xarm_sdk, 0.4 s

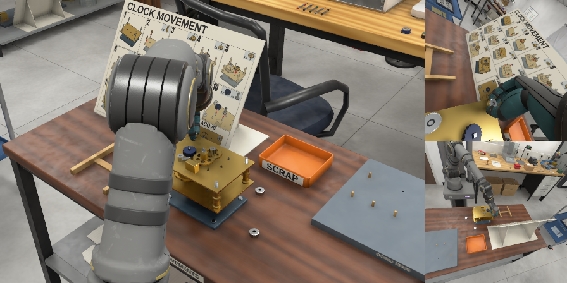R 503 287 119, 0 -3 -100, 79 61 -2, 10, tips 12 29 104, 20 52 105, 5 51 105. Base. Camera -143 -296 702, 63 52 -57, 63 -78 -1
arm.set_servo_cartesian([502.6, 287.4, 118.8, -179.1, 1.2, 127.7])
arm.set_gripper_position(102)
arm.move_thumb(12.0, 29.2, 104.0)
arm.move_index(20.4, 51.8, 105.4)
arm.move_middle(4.9, 51.2, 105.1)
base.move(0.0, 0.0, 0.0)

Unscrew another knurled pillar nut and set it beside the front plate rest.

arm.set_servo_cartesian([503.3, 288.1, 123.8, -180.0, 0.4, 152.3])
arm.set_gripper_position(0)
arm.move_thumb(14.7, 39.1, 101.0)
arm.move_index(18.8, 45.1, 103.4)
arm.move_middle(4.9, 44.3, 102.2)
base.move(-0.2, -0.1, 0.0)
